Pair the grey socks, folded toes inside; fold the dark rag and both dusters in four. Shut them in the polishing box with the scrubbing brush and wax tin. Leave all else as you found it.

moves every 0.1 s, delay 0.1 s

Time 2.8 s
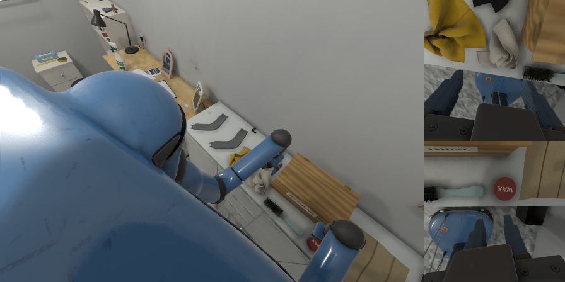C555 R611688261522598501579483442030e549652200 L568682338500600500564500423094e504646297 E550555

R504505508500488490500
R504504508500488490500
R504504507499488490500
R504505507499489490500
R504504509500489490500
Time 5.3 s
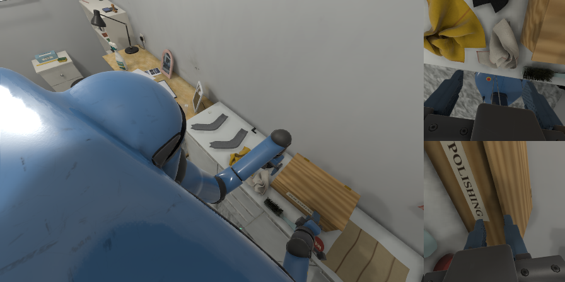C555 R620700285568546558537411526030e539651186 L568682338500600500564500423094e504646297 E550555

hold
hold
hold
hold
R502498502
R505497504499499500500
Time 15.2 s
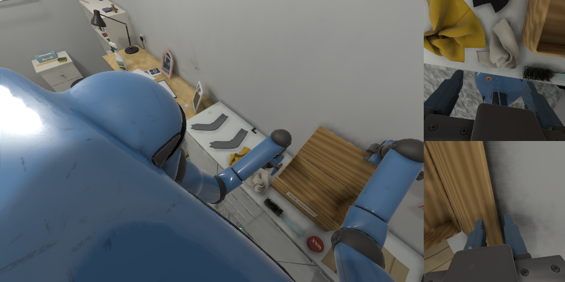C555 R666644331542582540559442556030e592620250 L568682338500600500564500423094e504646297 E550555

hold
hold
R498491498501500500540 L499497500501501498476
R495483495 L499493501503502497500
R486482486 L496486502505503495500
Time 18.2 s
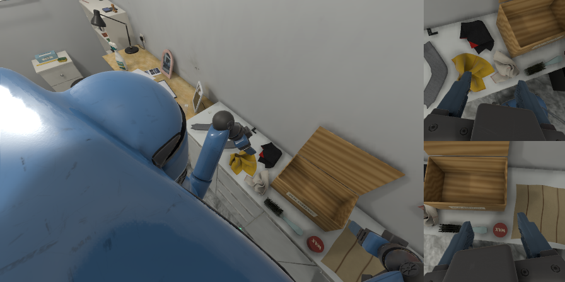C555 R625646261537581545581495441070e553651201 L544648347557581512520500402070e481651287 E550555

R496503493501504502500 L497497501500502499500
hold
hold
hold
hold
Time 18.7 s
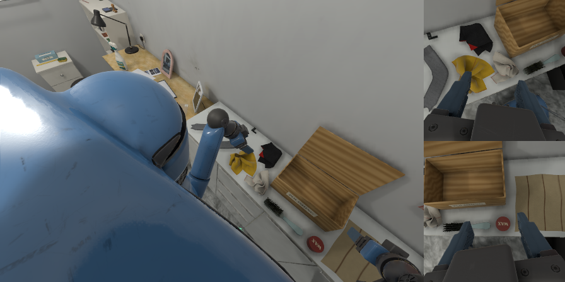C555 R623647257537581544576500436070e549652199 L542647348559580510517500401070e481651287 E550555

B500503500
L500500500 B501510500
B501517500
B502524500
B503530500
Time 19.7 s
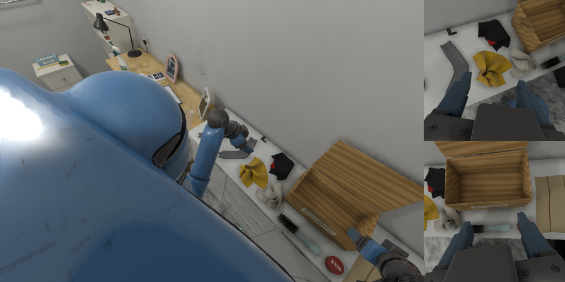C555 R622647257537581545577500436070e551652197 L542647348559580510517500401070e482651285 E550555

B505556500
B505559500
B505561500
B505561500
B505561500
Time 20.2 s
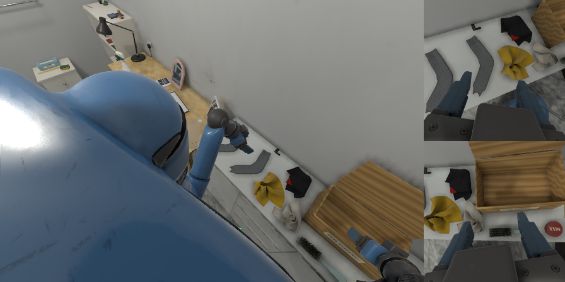C555 R623647257537581544577500436070e551652196 L542647348559580510517500401070e483651284 E550555

B505560500
B505558500
R501500499 B505556500
B505553500
B504550500
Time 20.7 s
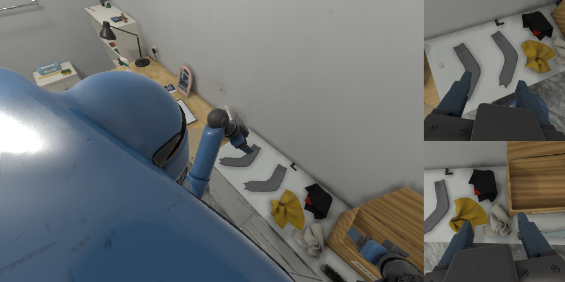C555 R623647257537581544577500436070e551652196 L543647348559580510517500401070e483651284 E550555

B504545500
B503540500
B503534500
B502529500
B502522500
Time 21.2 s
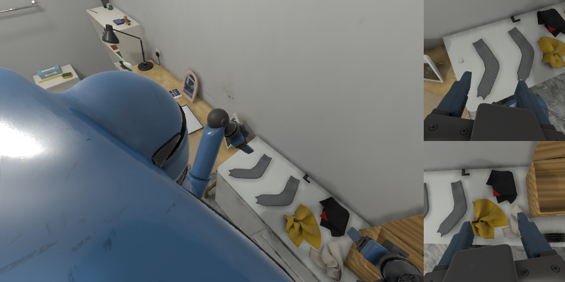C555 R623647257537581544577500436070e551652197 L543647347560580510517500401070e482651285 E550555

B502515500
B501508500
hold
hold
hold
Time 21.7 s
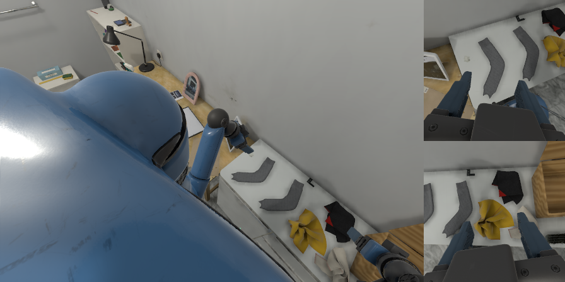C555 R623647257537582544577500436070e550652198 L543647347559580510517500401070e481651286 E550555

hold
hold
hold
E495500
E475501
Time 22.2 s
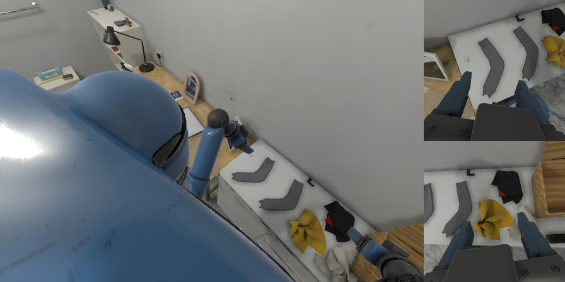C555 R623647257537581544577500436070e550652199 L542647348559580510517500402070e481651287 E550555

E444503
E410505
E384507
E371508
E375508
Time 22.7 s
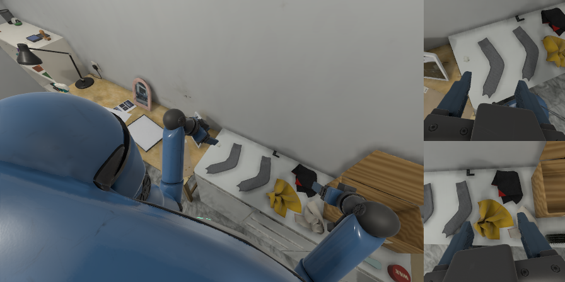C556 R603647302517581555596500471070e558651220 L493646354551580533554500416070e460651274 E527556

E394506
E427504
hold
hold
hold
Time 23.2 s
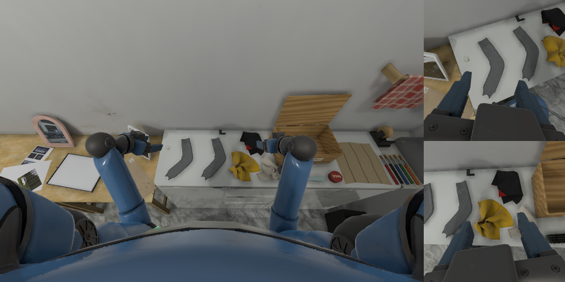C558 R561646340491581557599500516070e557651247 L440646338531580552586500449070e445650252 E501558

hold
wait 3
R500501500 L500501500
R500505500e500505500 L500505500e500505500
R500511500e500512500 L500511500e500512500
R500517500e500518501 L500517500e500518501
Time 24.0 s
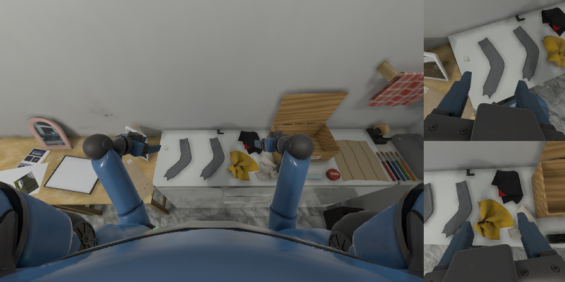C558 R559647340490581557599500517070e557651247 L438646338530580552586500450070e445650251 E500558

R500521500e500521499 L500521500e500521499
R500525500e499521496 L500525500e501521497
R500524500e499520496 L500524500e501520497
R500521499e500520499 L500521499e501520498
R500519499e500520500 L500520499e500520500
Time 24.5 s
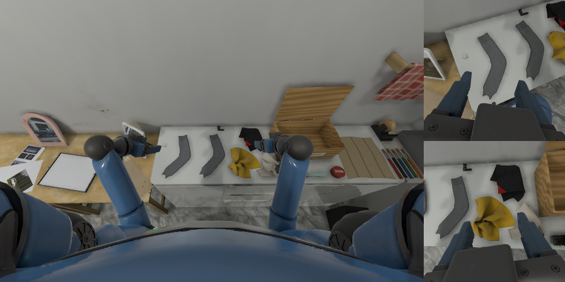C558 R560648340490581557599500517070e557651245 L438647338530580552586500450070e446650250 E500558

R500518500e500520501 L500519500e500520501
R500519501e500520501 L500519500e500520501
R500520500e500520500 L500520500e500520500
R500521500e500520500 L500520500e500520500
R500519500e500520501 L500519500e500520501
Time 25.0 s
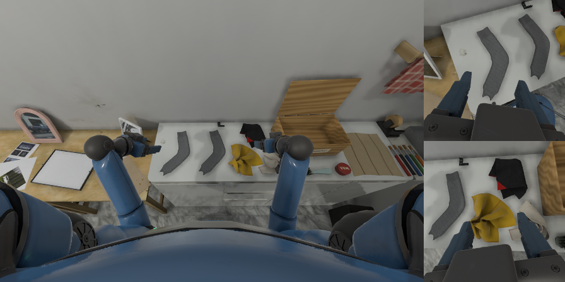C558 R560648340490581557599500517070e557651245 L438648338530580552586500450070e446651250 E500558

R500518500e500520501 L500518499e500520501
R500519500e500520500 L500520499e500520500
R500519500e500520500 L500520500e500520500
R500520499e500520500 L500520500e500520500
R500520500e500520500 L500519500e500520501
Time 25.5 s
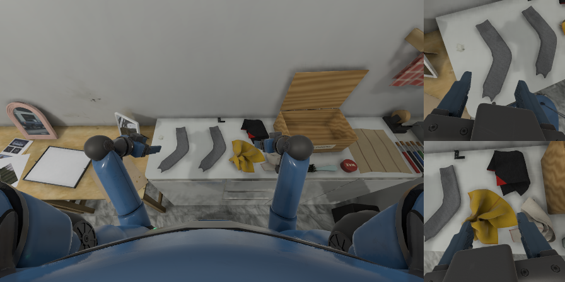C558 R560648340490581557599500517070e557651246 L438648337530580552586500450070e446651250 E500558

R500519500e500520501 L500519500e500520501
R500516500e500520503 L500516500e499520503
R500511500e501518505 L500511500e498518505
R500505500e501510504 L500505500e499509503
hold
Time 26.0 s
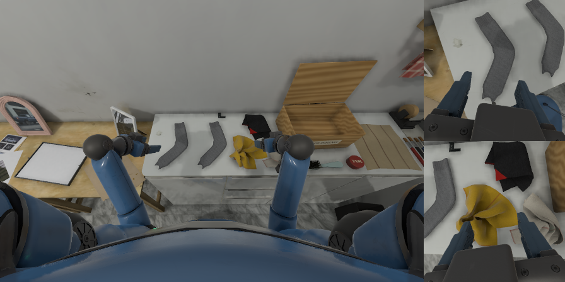C558 R560646340490581557599500517070e557651247 L438646337530580552586500450070e445650251 E500558

hold
hold
hold
R494501505499500500508 L506502500499500500510
R487502512498499500500 L513504500499501501500
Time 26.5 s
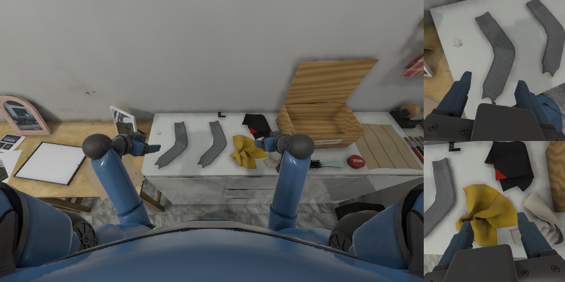C558 R560646341490581557599500517070e557651247 L438646338530580552586500450070e445650251 E500558

R479504520497499499500 L521506500498502502500
R473506525496499499500 L527508500497502502500
R471506527496498499500 L530510500496502502500
R471507528496498499500 L530510500496502502500
R470508528495498499500 L529511500497502502500
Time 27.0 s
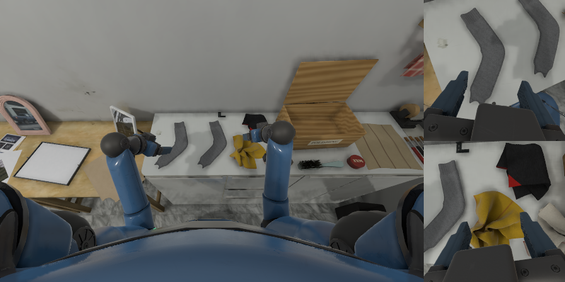C558 R548648351490585552598500519078e556649259 L450649338529583547585500447080e447651249 E500558

R470509527495498500500 L529511500497502502500
R471510527495498500500 L530512499496502502500
R472511527495498499500 L530513499496502502500
R473512527495498499500 L529514500496503503500
R473513527495498499500 L529515500495503503500
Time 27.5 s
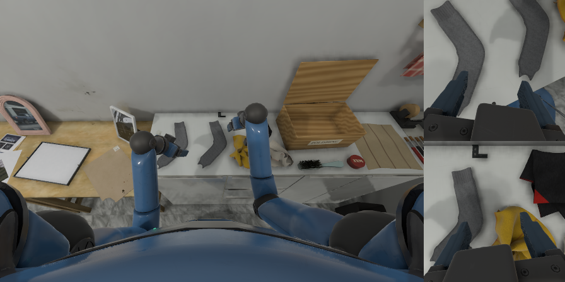C558 R531654367490590543597500523078e550645276 L467656337527588540583500444080e449651249 E500558

R474515527495498499500 L529516500495502503500
R475518526495498499500 L528518499494502504500
R476521525495498499500 L527519499494503504500
R477523524494498498500 L526520499494503504500
R478525523494498498500 L525522499494503505500
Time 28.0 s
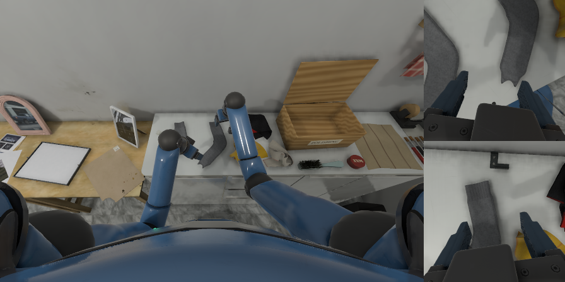C558 R517664382491594533597500526078e543637291 L483666337522593530580500440080e451650253 E500558

R481526522495498499500 L524521499494502505500
R486522516496499499500 L518517499495502503500
R491516510497499500500 L512512499496502502500
R496508505 L506506499
R500502501500500500500
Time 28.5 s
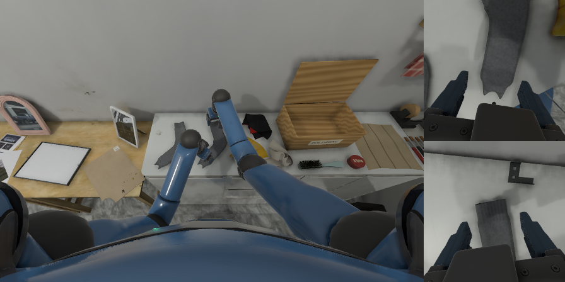C558 R508676391493597523596500529078e537626302 L494676337515597519578500437080e455649258 E500558

hold
hold
hold
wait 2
R501499500
L500500499
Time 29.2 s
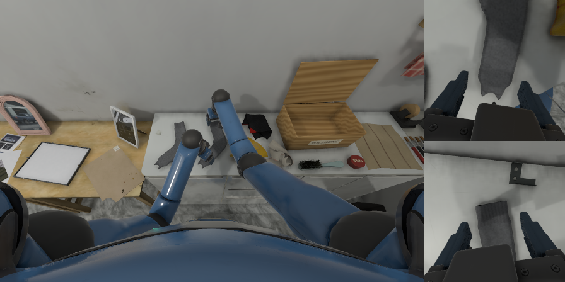C558 R508677392493597523596500529078e537626303 L494676337515597519577500437080e455649258 E500558

hold
R500500500
hold
R500501500 L500501500
R500502500 L500502500
R500503500 L500503500
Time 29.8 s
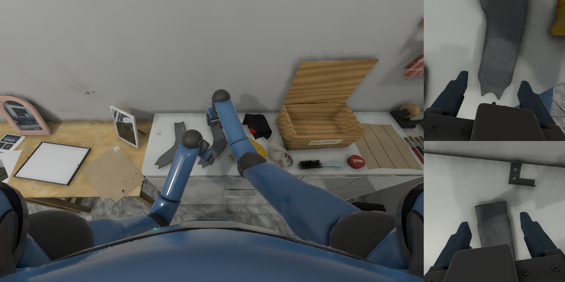C558 R508677392493597523596500529078e537626303 L494676337515597519577500437080e455649258 E500558

R499504500 L500505500
R499505500 L500506500
R499505500 L500505500
R500505500 L500505499
R500505500 L500505499
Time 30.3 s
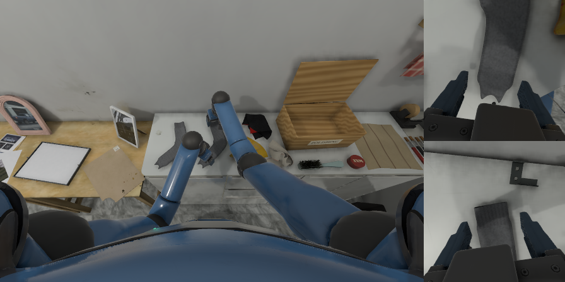C558 R508679392493597523596500529078e537626303 L494679337515597519577500437080e455650257 E500558

R500505500 L500505500
R499505500 L500505500
R499506499 L499505500
R499505499 L500505500
R500505500 L500505500
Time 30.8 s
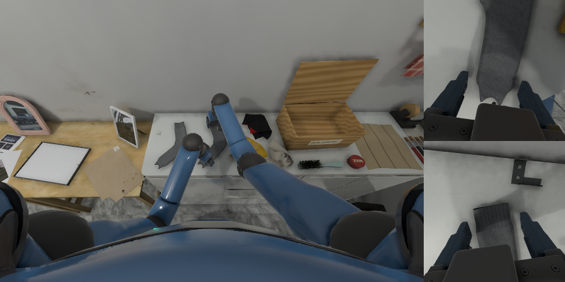C558 R507682392493597523596500529078e537626303 L494682337515597519577500437080e454650256 E500558

R500505500 L500505500
R500504500 L500505500
R500504500 L500504500
hold
hold
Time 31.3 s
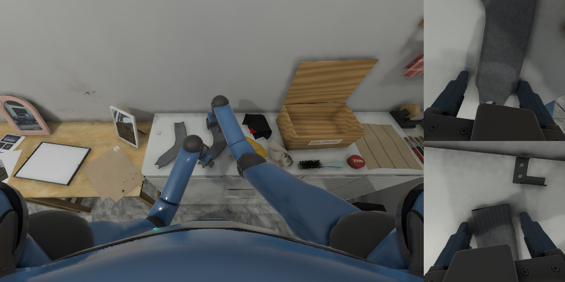C558 R507685392493597523596500529078e537626303 L494685337515597519577500437080e454650256 E500558

R500501500501500500497 L500501500500499500497
hold
hold
R500501500500500500497
L500501500500500501497
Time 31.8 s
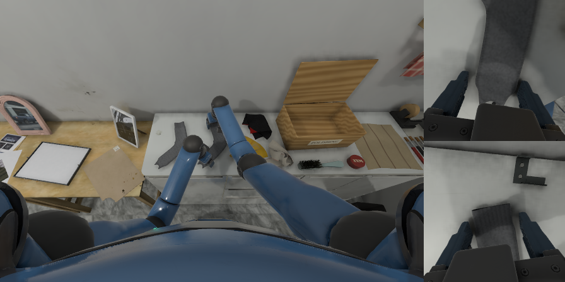C558 R507685392493597524596500529075e537626303 L494685337515597519578500437077e454650256 E500558

R500501500500500500497
L500501500500500500497
R500501500500500500497
L499501501500500500497
R500501500499500500497
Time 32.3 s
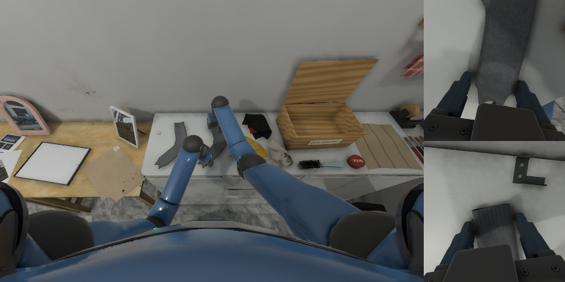C558 R507685392493597524596500529067e537626303 L494685337515597519578500437071e454650256 E500558

L500501500500500500497
R500501500500500500497
L500501500500500500497
R500501500500500500497
L500501500500501500497
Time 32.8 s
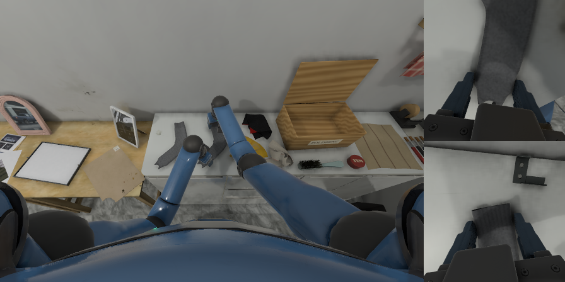C558 R507685392493597523596500529061e537626303 L494685337515597519578500437063e454650256 E500558

R500501500500500500497
L500501500500500500497
R500501500500500500497
L500501500500500500497
R500501501500500500497
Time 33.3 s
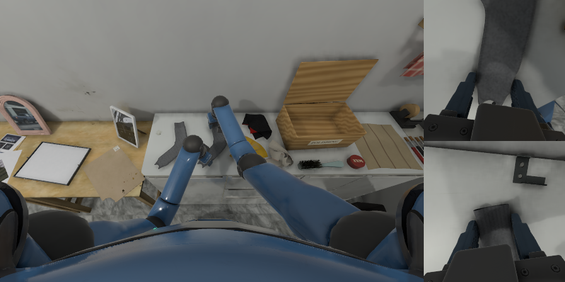C558 R507685392493597523596500529053e537626303 L494685337515597519578500437057e454650256 E500558

L500501500500500500497
R500501501500500500497
L499501501500500500497
R500501500500500500497
L500501500500500500497
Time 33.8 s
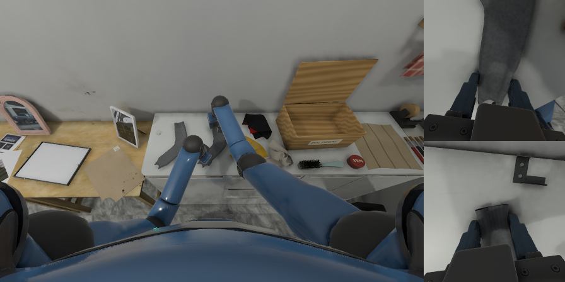C558 R507685392493597523596500529047e537626303 L494685337515597519578500437048e454650256 E500558

R500501500500500500497
L500501501500500500497
R500501501500500500497
L500501500500500500497
R500501501500500500497
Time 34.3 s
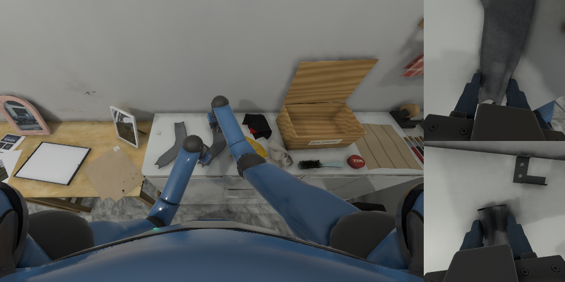C558 R507685392493597523596500529039e537626303 L494685337515597519578500437042e454650256 E500558

L500501501500500500497
R500501501500500500497
L500501501500500500497
R500501500501500500497
L500501501500500500497
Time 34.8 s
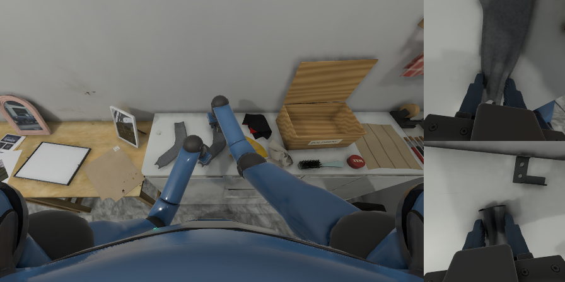C558 R507685392493597523596500529034e536626303 L494685337515597519578500437034e454650256 E500558

R500501500500500500497
L500501500500500500497
R501501501500500500497
L500501500500500500497
R500501501500500500497
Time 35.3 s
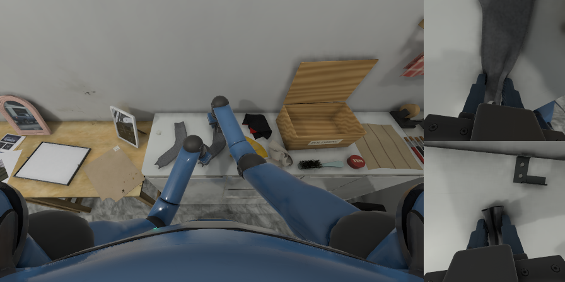C558 R507685392493597523596500529025e537626303 L494685337515597519578500437028e454650256 E500558

L500501500500500500497
R500501500500500500497
L500501501500500500497
R499501500500500500497
L500501501500500500497
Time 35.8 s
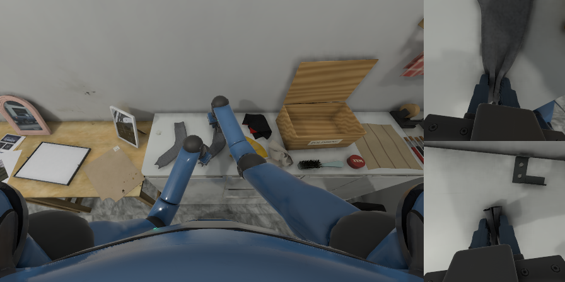C558 R507685392493597523596500529019e537626303 L494685337515597519578500437020e454650256 E500558

R500501501500500500497
L500501501500500500497
R500501501500500500497
L500501500500500500497
R500501501500500500497
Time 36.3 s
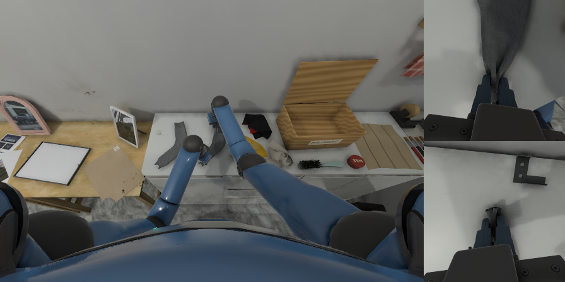C558 R507685392493597523596500529010e537626303 L494685337515597519578500437014e454650256 E500558

L500501500500500500497
R500501501500500500497
L500501501500500500497
hold
hold
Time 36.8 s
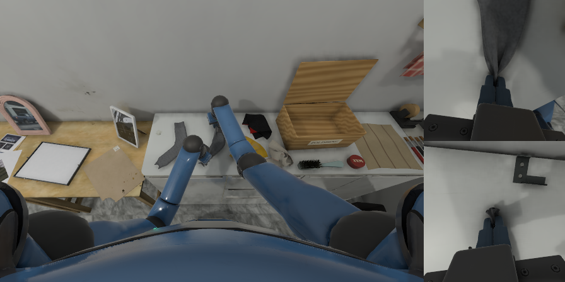C558 R507685392493597523596500529005e536626303 L494685337515597519578500437005e454650256 E500558

R500496501502500501500 L500496501
R500490501503500501507 L500490501501500500500
R499483500504500501500 L499483501502500499507
R497477499505500501500 L498477500
R496475499506500502500 L496475500502500498500
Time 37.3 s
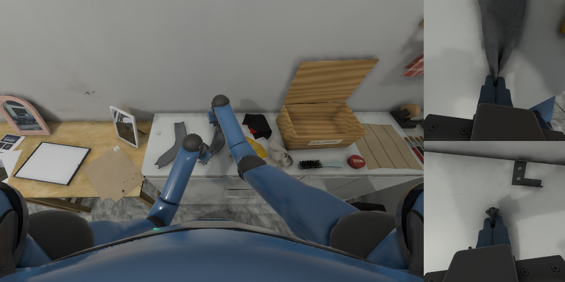C558 R507681392492596527596500529005e537628300 L494681337516597520578500437005e454650256 E500558

R494476500506500502500 L494476500502501498500
R490480499506501502500 L490479500502501498500
R485482499505501501500 L485482500503500498500
R482485499504501501500 L482485499503500498500
R480486499504500501500 L480487499502500498500
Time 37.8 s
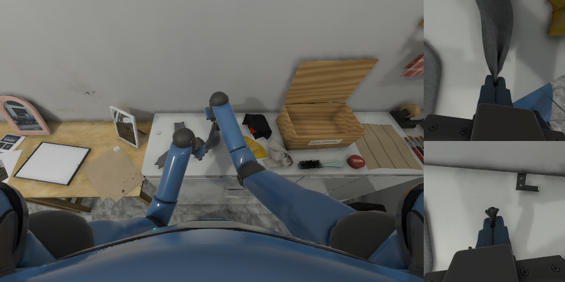C558 R502669392489592537596500528006e536631297 L489669337519595524577500436005e453650256 E500558

R479488499504500501500 L478489500502501498500
R479491499504501502500 L478491500502501498500
R478494499504501502500 L477494499502500499500
R478496499504500501500 L476496499502500499500
R477497498504500501500 L476498500502501499500
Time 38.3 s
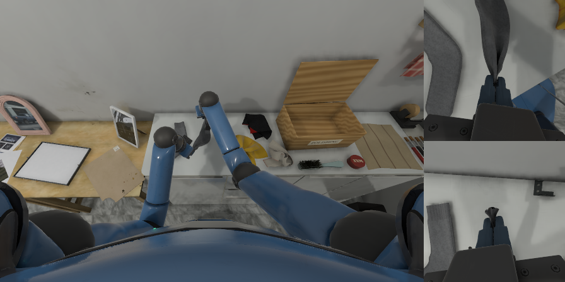C558 R491663391487589544596500527006e532630295 L477663337523593528577500436005e450650254 E500558

R477499498503501501500 L476499500502501499500
R477500499502501501500 L476500499
R476500500502500501500 L476500500501500499500
R477500499503500501500 L476500500
R478499499 L476500500
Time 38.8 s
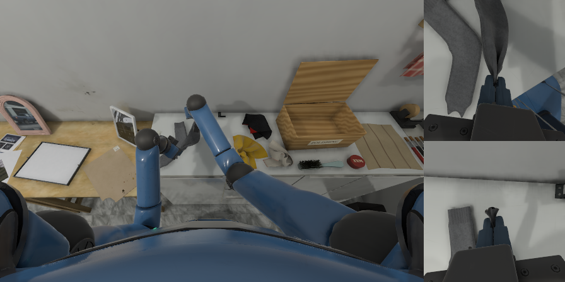C558 R478663391487586549597500526006e526629295 L464663337526592530576500435005e449650251 E500558

R482500499502501500500 L481500499501501500500
R487500499 L488500500
R494500500 L494500500500500500500
hold
hold
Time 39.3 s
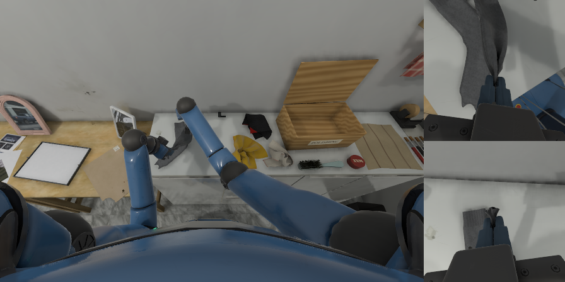C558 R470663390487585552597500525006e522626295 L455663337527591531575500434005e448650251 E500558

hold
hold
R498500499 L497500499
R495501499 L494501499
R491502499 L490503499499500501500
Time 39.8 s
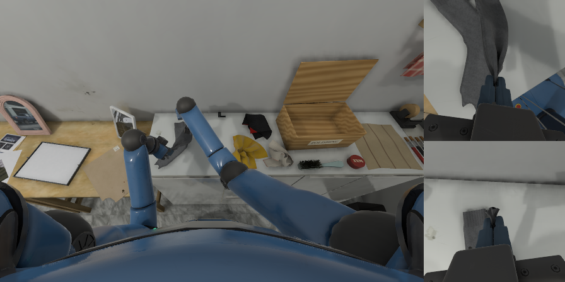C558 R469663390487585552597500525006e521626295 L454663337527591531575500434005e448650251 E500558

R488504499499500500500 L487505499
R488506499 L486507499498500501500
R488506500499500500500 L487508499498500502500
R489508500499500500500 L488508500498500503500
R491510499499500500500 L490510500497500503500
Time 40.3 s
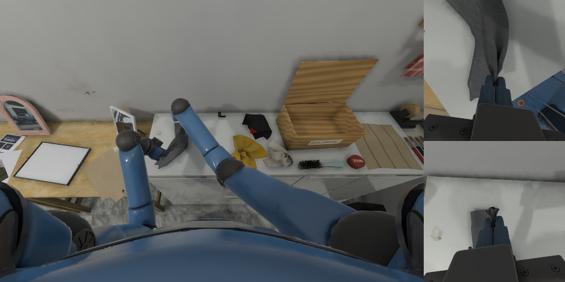C558 R463665390487585550597500525006e518623296 L448666336525593528575500434005e447650251 E500558

R492511500499500500500 L491511500497500503500
R492511500 L491512500497500503500
R493512500499500500500 L492513500497500502500
R493513500498500500500 L493513499497500502500
R494513499 L494513499498500503500
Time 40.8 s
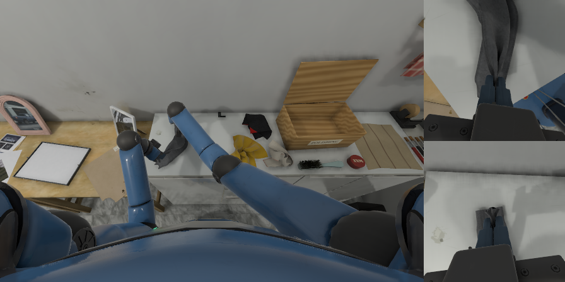C558 R459672390487586549597500525006e515620298 L443672336520595523575500434005e447650252 E500558

R495513499499500500500 L496514500498500503500
R497513500 L497514500498500502500
R498513500 L497513500
R499511500 L498511499499500501500
R499507500 L500507499
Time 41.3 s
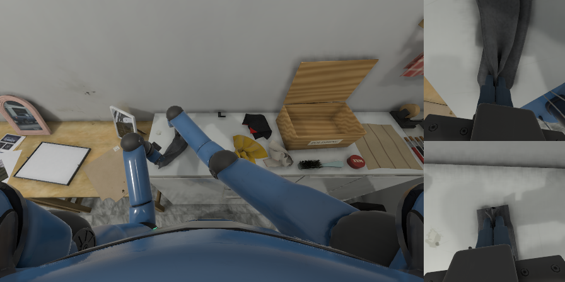C558 R456679390487587547597500525006e512616300 L440680336517597519575500434005e447650251 E500558

L500504500
L500501500
hold
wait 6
R500500500500500500540 L501499500500500500540
R500499500500500500540 L501498500500499500540
